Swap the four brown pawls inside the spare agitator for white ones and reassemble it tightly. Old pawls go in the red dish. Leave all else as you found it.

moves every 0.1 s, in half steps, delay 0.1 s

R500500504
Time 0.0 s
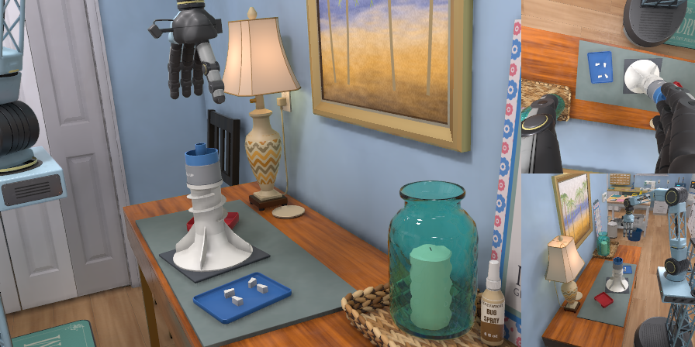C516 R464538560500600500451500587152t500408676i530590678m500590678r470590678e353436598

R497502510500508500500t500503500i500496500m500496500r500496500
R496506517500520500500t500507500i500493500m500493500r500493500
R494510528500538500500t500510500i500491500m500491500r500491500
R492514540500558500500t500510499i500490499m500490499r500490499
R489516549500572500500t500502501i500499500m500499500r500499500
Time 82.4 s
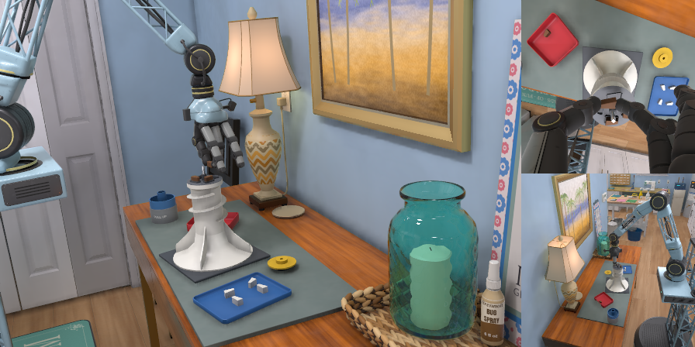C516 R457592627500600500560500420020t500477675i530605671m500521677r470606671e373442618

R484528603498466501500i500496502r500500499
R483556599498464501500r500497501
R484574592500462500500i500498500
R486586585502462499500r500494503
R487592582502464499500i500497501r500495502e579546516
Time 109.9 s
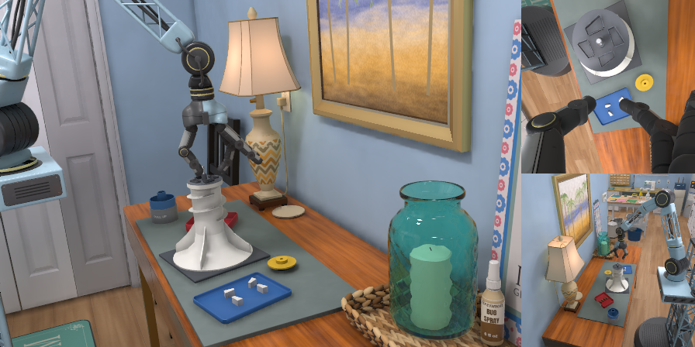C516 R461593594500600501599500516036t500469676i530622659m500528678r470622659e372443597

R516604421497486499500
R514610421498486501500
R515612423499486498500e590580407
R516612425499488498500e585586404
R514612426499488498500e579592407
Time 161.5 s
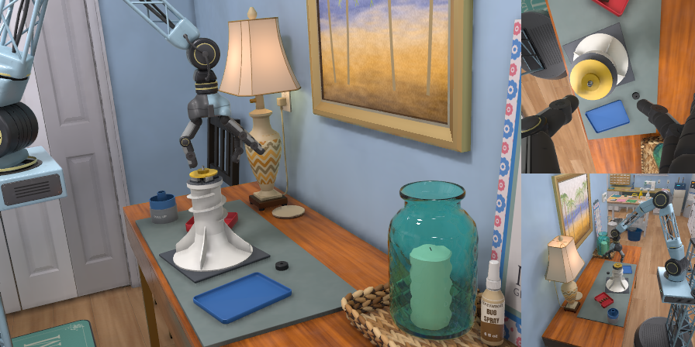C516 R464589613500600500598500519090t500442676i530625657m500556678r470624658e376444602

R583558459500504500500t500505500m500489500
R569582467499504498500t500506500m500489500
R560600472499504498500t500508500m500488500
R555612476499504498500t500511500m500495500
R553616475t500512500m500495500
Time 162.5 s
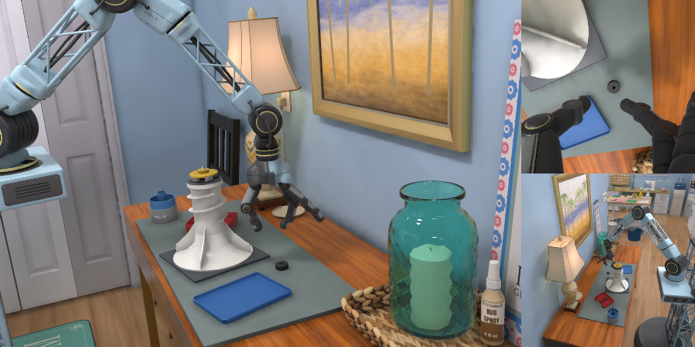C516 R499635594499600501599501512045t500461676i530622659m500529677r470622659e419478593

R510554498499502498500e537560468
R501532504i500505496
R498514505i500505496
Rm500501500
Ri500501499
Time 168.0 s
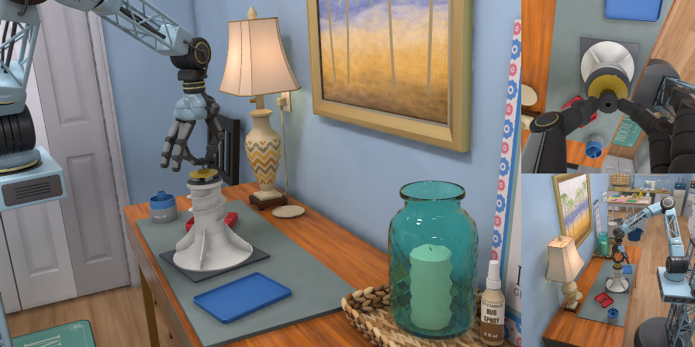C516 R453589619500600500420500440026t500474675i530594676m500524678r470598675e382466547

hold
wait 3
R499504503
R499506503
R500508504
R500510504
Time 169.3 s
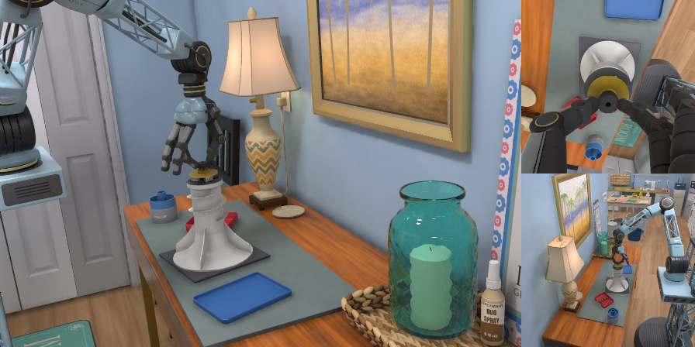C516 R453591619500600500420500441026t500474675i530594676m500524678r470598675e384468546

hold
R499506503
R499510503
hold
R499506503500504500500
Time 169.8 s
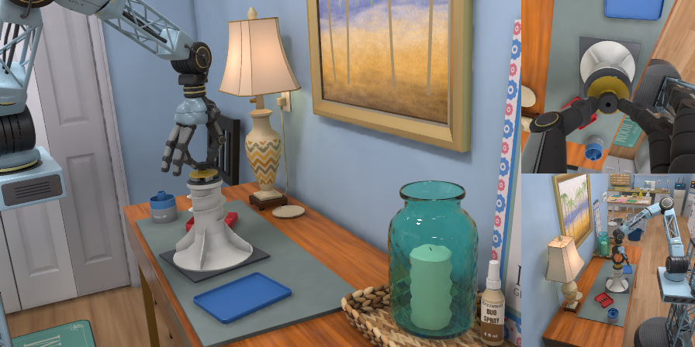C516 R453591619500600500420500441026t500474675i530594676m500523678r470598675e384468546

R499506503500528500500
R499506503500558500500
R499506503500582500500
R499506503499594498500
R499506503497600499500
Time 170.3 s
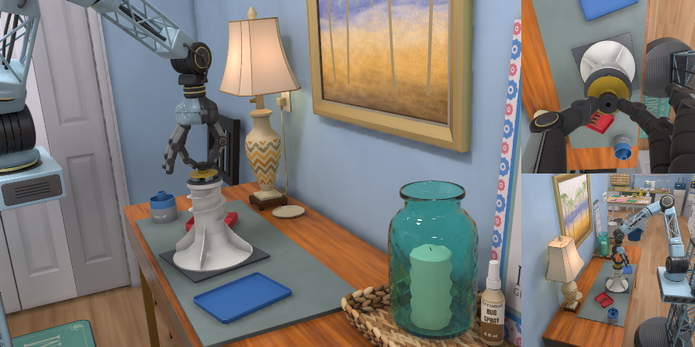C516 R453592619500600500404500473026t500474675i530594676m500523678r470598675e382462552

R499506503498604501500e488478530
R499506503500606500500
R499506503500606500500
R499504503500606500500
R499504503500604500500
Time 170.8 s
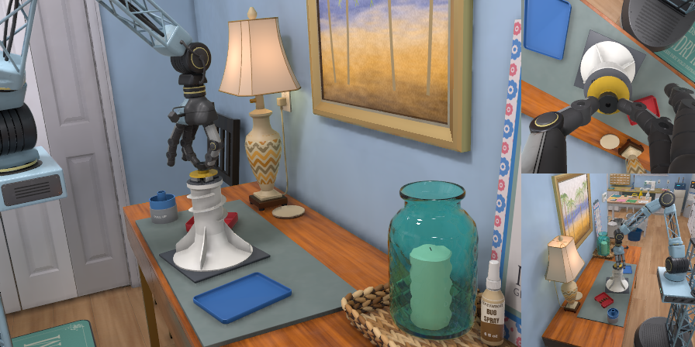C516 R453592619500600500427500568026t500474675i530594676m500523678r470598675e377452569

R499506503500602500500
R499506503498600501500e503494518
R499504503498600501500
R499506503500600500500
R499504503500602500500
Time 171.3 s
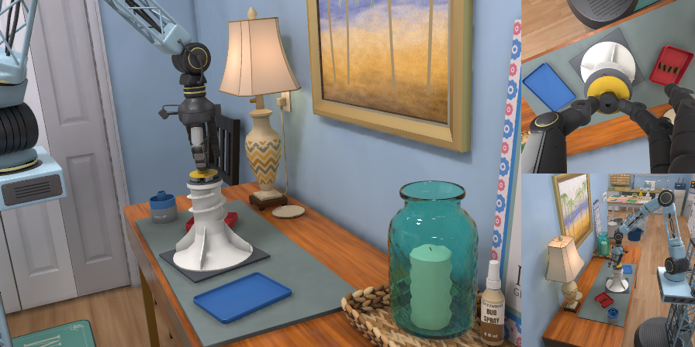C516 R453592619500600500510500599026t500474675i530594676m500523678r470598675e374446583

R499504503498602501500
R499506503498600501500e508502510
R499504503499596498500
R499504503499596498500
R499504503498596501500
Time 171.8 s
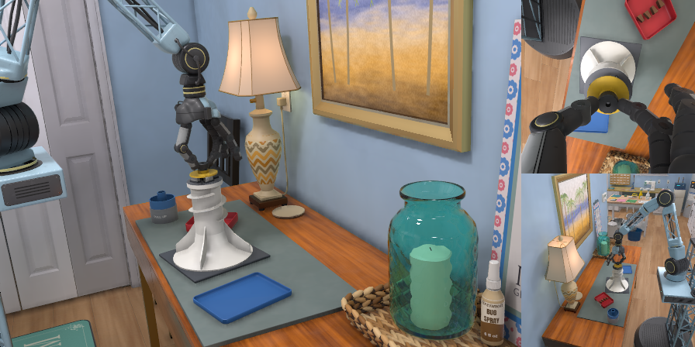C516 R453592619500600501585499553026t500474675i530594676m500523678r470598675e371443593

R499504503498596501500
R499504503500594500500e515506500
R499504503500592500500
R499504503500592500500
R500504504500592500500
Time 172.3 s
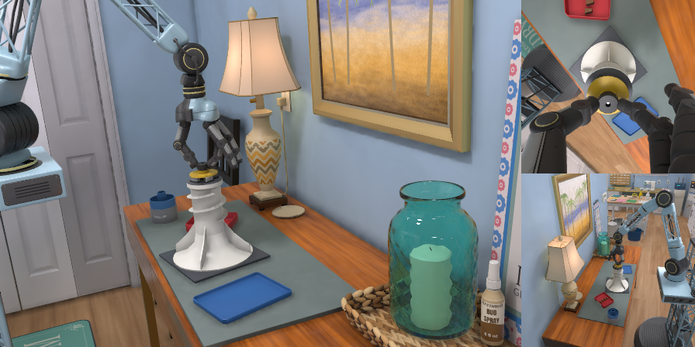C516 R453592619500600500595500470026t500474675i530594676m500523678r470598675e370442600

R499504503500592500500
R499504503498592501500
R499504503498592501500e517508500
R499504503498592501500
R499504503500592500500
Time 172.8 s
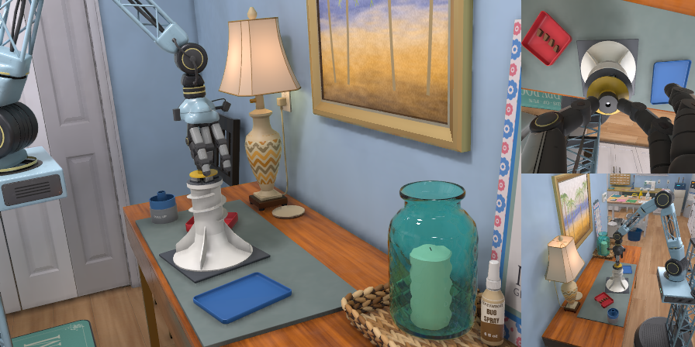C516 R453592619500600500549500413026t500474675i530594676m500523678r470598675e369441607

R500504504499592498500
R499504503497592499500
R500504504498592501500
R500504504500592500500e521508498
R499504503500592500500
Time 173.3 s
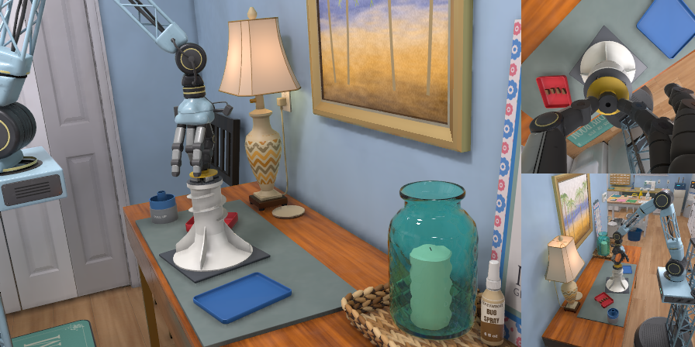C516 R453592619500600500459500409026t500474675i530594676m500523678r470598675e369441612

R499504503500592500500
R499504503498590501500
R499504503498582501500
R499504503500566500500
R499504503500538500500
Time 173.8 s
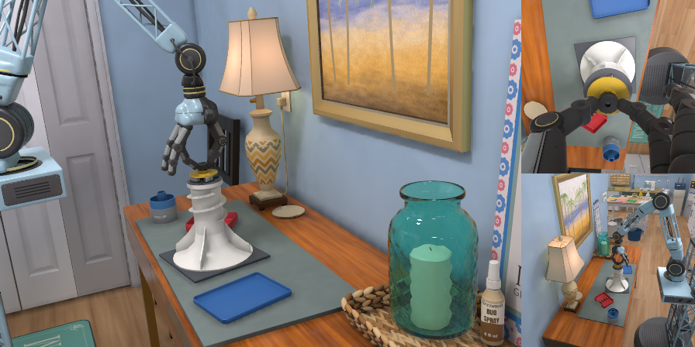C516 R453592619500600500406500465026t500474675i530594676m500523678r470598675e368441617

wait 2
Rt500512496m500482494r500499500
Rt500505499m500492498
Rt500499500m500500501r500501500
Rm500501500r500501500
R499504503t500499500
Rt500499500m500500499
Rt500498500m500501500
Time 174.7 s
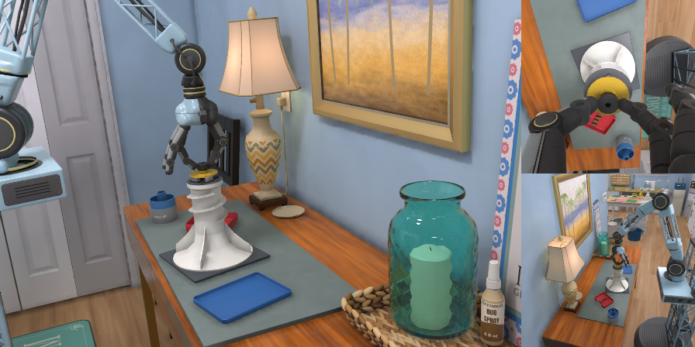C516 R453592619500600500403500475029t500472675i530594676m500525678r470598676e368441618

Rt500495500i500506497m500506500r500505497
Rt500494500i500516491m500507500r500514491
Rt500496500i500517491m500504500r500516490
Ri500516490r500516489
Ri500514490r500513490
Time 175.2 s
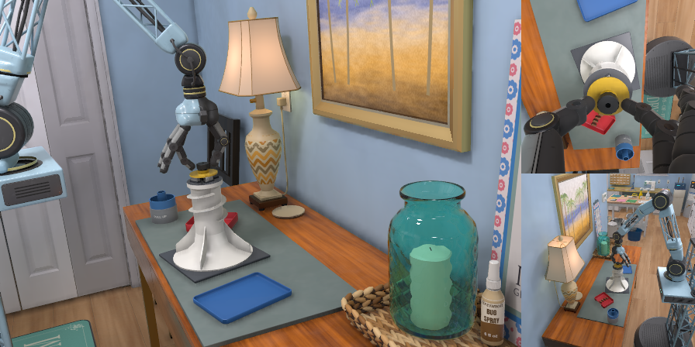C516 R453592619500600500403500475041t500467676i530610668m500531678r470612667e369441618

Ri500512491r500510492
R499502503499478498500
R499502503500450500500i500504497r500504497
R499504503500428500500e524508467
R500504504500416500500
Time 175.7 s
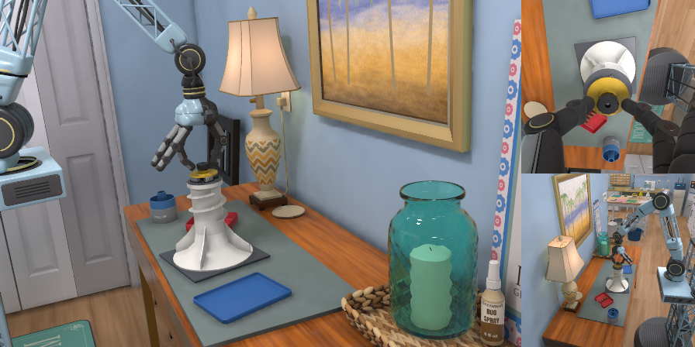C516 R453592619500600500412500453041t500467676i530624658m500531678r470625657e368441617

R499504503500410500500i500501499
R499502503500408500500
R498504505500408500500
R498504505500408500500i500502498e523508461
R499504503500408500500
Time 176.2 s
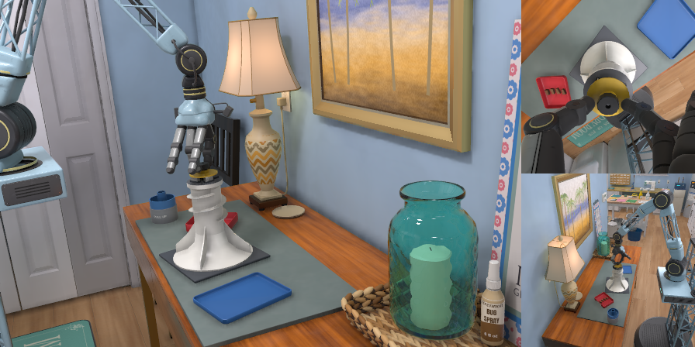C516 R453593619500600500475500403041t500467676i530623659m500531678r470625657e369441612

R498502501500408500500
R499504503500408500500
R498504505500408500500
R500504504500408500500e523512455
R500502504500410500500i500503497
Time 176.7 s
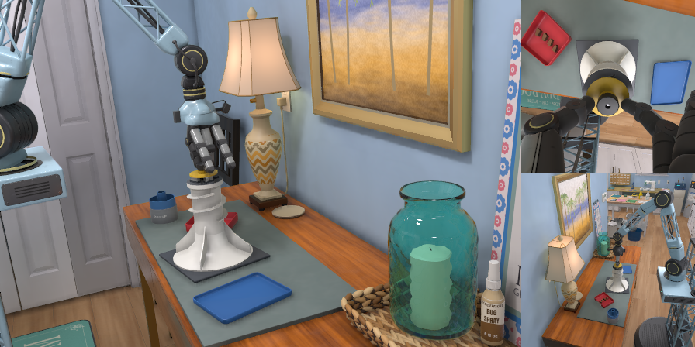C516 R453593619500600500556500417041t500467676i530623659m500531678r470625657e370441607

R499502503500410500500
R499502503500408500500
R499502503500406500500
R499502503500404500500e523514448
R499502503501404502500
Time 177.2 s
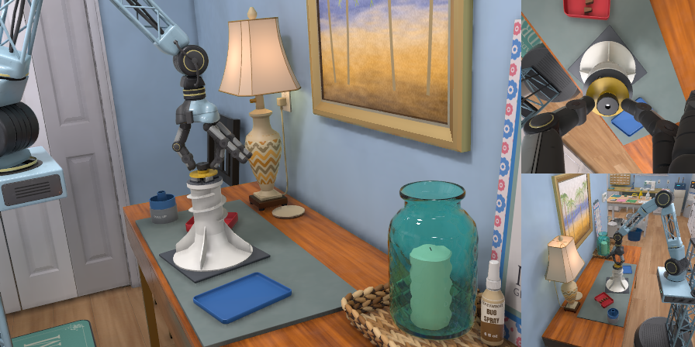C516 R453593619501600500598500479041t500467676i530622659m500531678r470625657e371442601

R499502503501406502500
R499504503500406500500
R500504504500404500500e518518441
R500502504500404500500
R499502503500404500500
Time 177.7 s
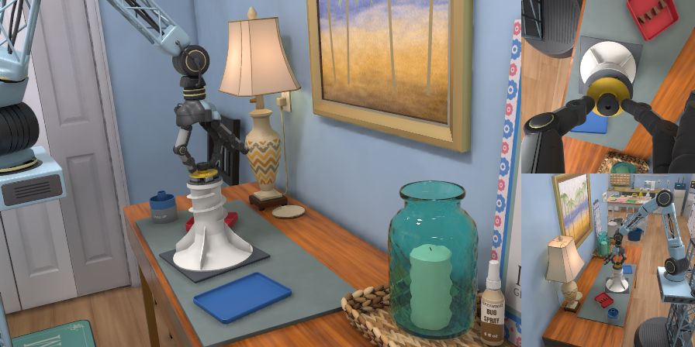C516 R453593619500600500573500569041t500467676i530622659m500531678r470625657e373443593

R499502503500402500500e521522432
R499502503500400500500
R501502502500400500500
R499504503500400500500
R500504504500400500500e523536416
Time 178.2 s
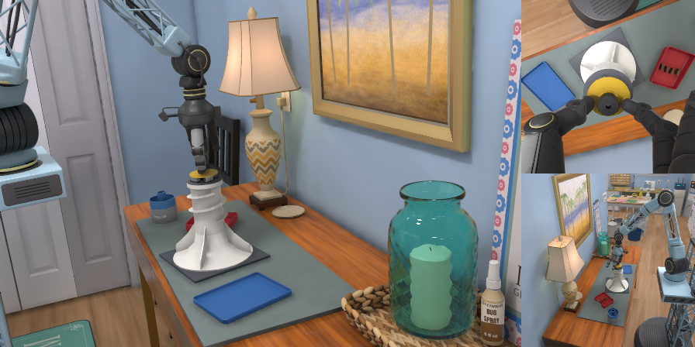C516 R453593619500600500490500600041t500467676i530622659m500531678r470625657e374446582

R498504505500398500500
R499502503500396500500
R499502503500396500500
R499502503500398500500e523554405
R500504504500398500500
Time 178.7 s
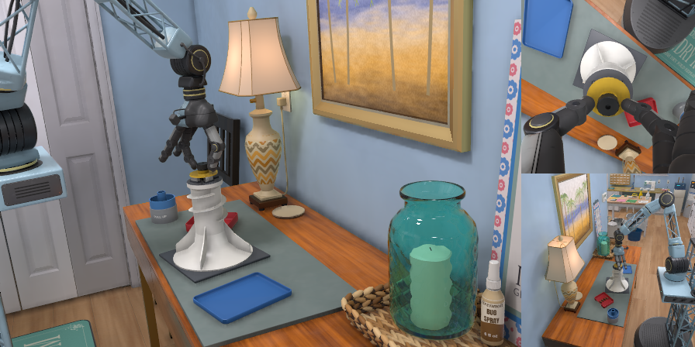C516 R453593619500600500414500550041t500467676i530622659m500531678r470625657e378453568

R500504504500398500500
R500502504500398500500
R500502504500402500500t500501500i500502498m500498500
R499502503500414500500t500505500m500495500e519568417
R498504505500432500500t500508500m500492500
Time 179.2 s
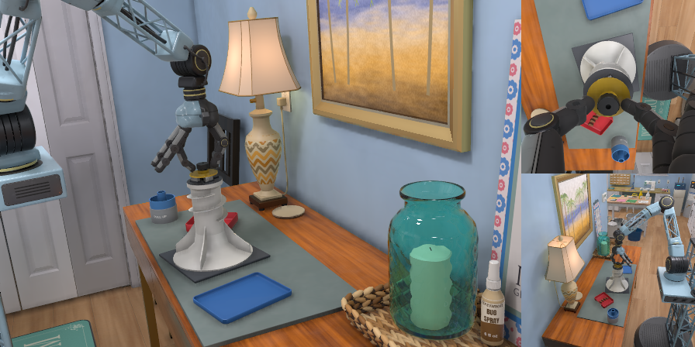C516 R453593619500600500405500469041t500467676i530622659m500531678r470625657e383464551

R498504505500462500500t500509500i500503497m500495500
R500502504498494501500t500504500m500501500
R500502504498530501500i500503497m500494498
R497502503500560500500t500507497i500500499m500485495r500496503
R497502503500584500500t500512496i500496503m500477492r500492507
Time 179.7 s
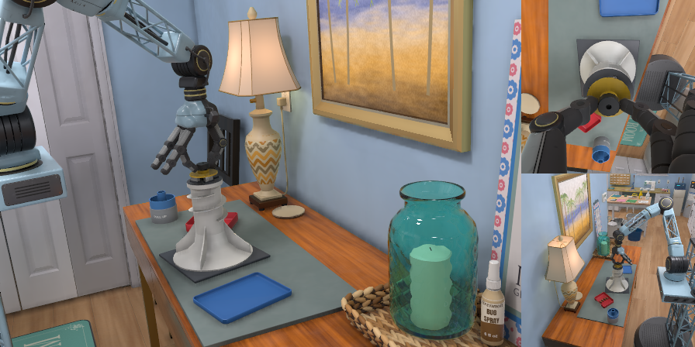C516 R453593619500600500415500448031t500473676i530621660m500527678r470625657e385468547

R499500503500596500500t500513495i500494505m500478492r500493506
R501500502500600500500t500515495i500495504m500479492r500492506e482474526
R499500503500600500500i500496503r500492506
R499500503498600501500i500496502r500492506
R499500503498602501500i500497502r500492505
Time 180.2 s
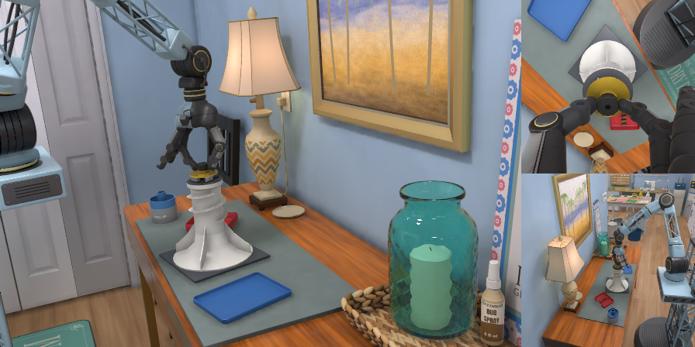C516 R453594619500600501408500538028t500473675i530611668m500524677r470613667e380456561

R499500503498602501500i500498501e489484528
R498500501499604498500i500495503
R498500501499604498500r500495503
R497500503500602500500i500495503r500493504e497492520
R497500503498600501500
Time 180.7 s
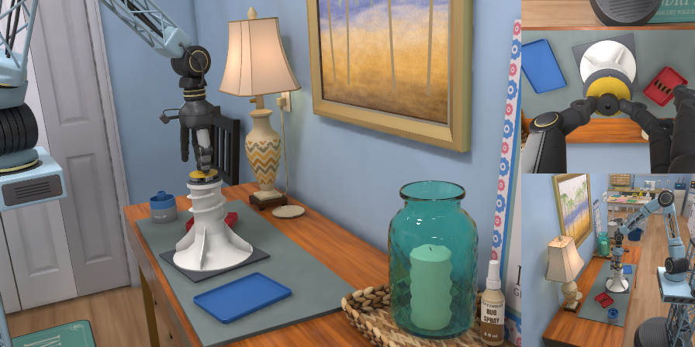C516 R453594619500600500477500597028t500473676i530605672m500524677r470604672e376448578

R499500503498600501500
R497500503500600500500
R497498503500598500500e504500509
R497500503500598500500
R497500503498596501500
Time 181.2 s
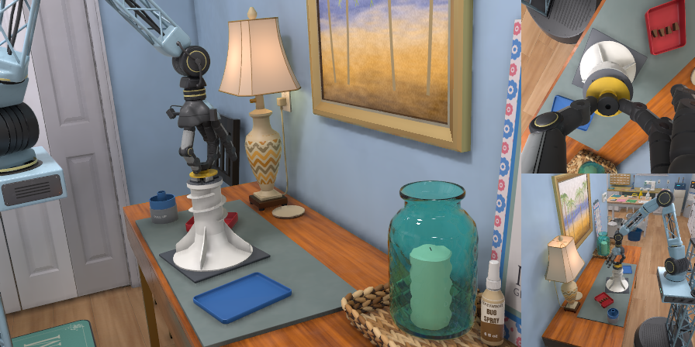C516 R453594619500600500563500578028t500473676i530603673m500524677r470599675e373444589

R498498505498596501500
R498500505500596500500
R498500505500596500500e510504503
R498498505500594500500
R500500504498594501500
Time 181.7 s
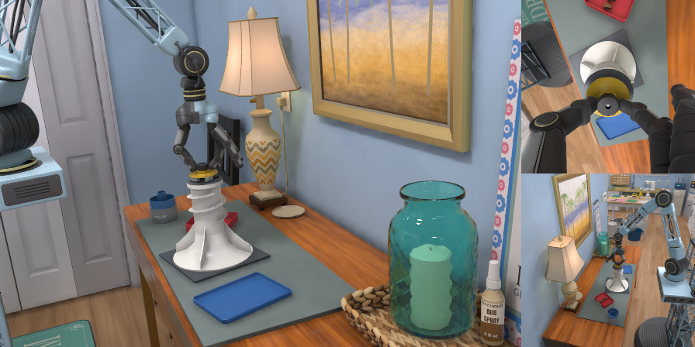C516 R453594619500600501600500510028t500473676i530603673m500524678r470599675e372443598

R498500505498594501500
R500498504498594501500
R500498504500592500500e513504499
R500500504499592498500
R500500504499592498500
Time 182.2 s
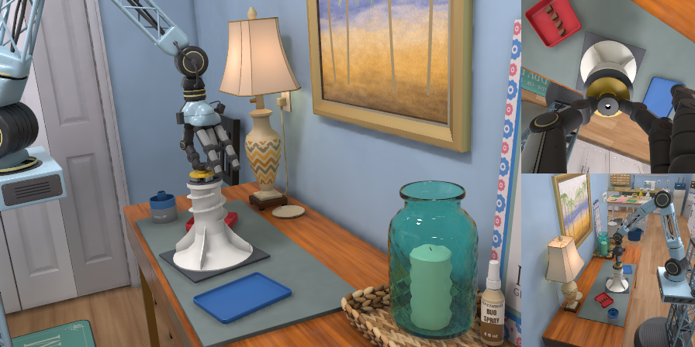C516 R453594619500600500566500425028t500473676i530603673m500524677r470599675e371442604

R500498504498592501500
R500498504500592500500
R501500504500592500500e516508498
R501498504500592500500
R501498504498592501500
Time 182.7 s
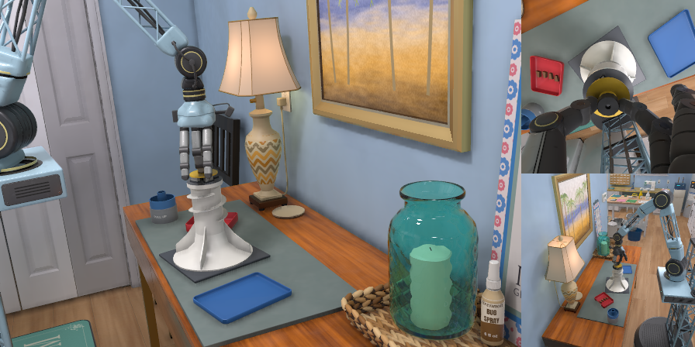C516 R452594619500600500488500401028t500473676i530603673m500524678r470599675e370441610

R501498504498590501500
R501498502499590498500
R501498502499592498500
R501498502500590500500
R501498502500580500500e519506499
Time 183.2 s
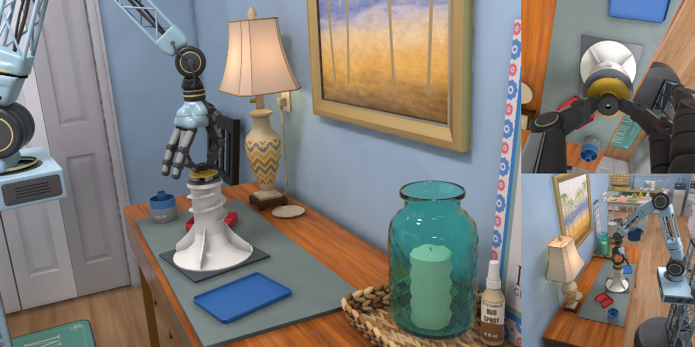C516 R453594619500600500418500443028t500473676i530603673m500524678r470599675e370441616

R499498503498560501500
R499498503498530501500
hold
R498498501499500498500t500512496i500498501m500481494r500499500
Rt500511496m500484495
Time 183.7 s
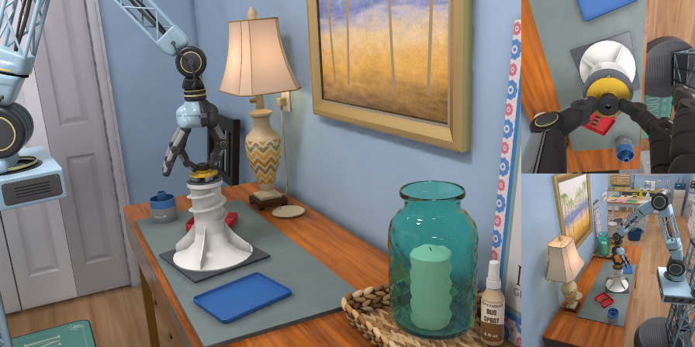C516 R453594619500600500403500475028t500473676i530603673m500524678r470599675e370441618

Rt500509497m500486496r500498501
Rt500505499m500492498r500499500
Rt500501500i500501500m500499500r500501500
Rt500499500m500500499
R499500503m500500499
Rt500499499m500500499
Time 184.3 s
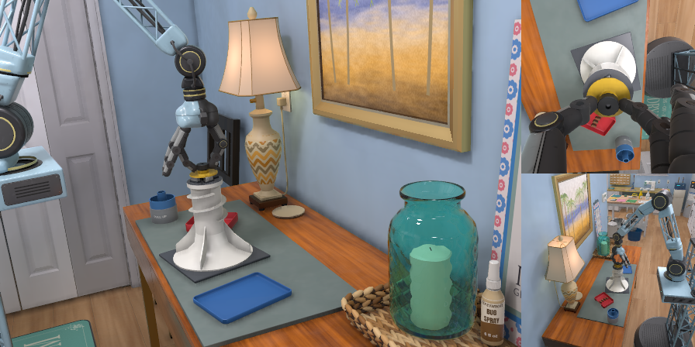C516 R453594619500600500403500475032t500471676i530602674m500527678r470599675e369441618

Rm500501500
Rt500496500i500500499m500504500
Rt500496500m500504500
Ri500506496r500506497
Ri500514491r500514492
Ri500516489r500514491
Ri500513490r500510493
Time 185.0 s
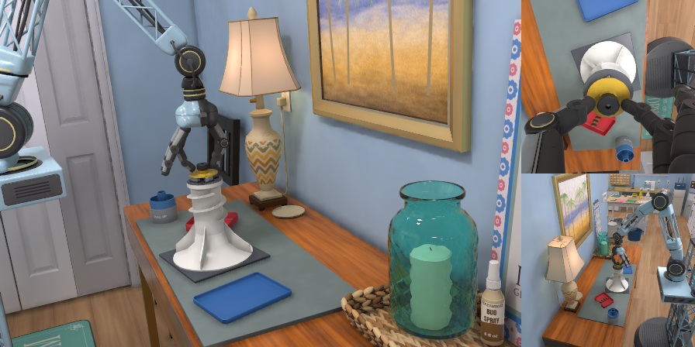C516 R453594619500600500403500475040t500467676i530608670m500531678r470605672e369441618

R499500503500488500500i500510492r500505496
R499502503500460500500i500507494r500514488
R499502503500434500500
R499502503500418500500
R499502503500410500500i500501499r500509492e523508461
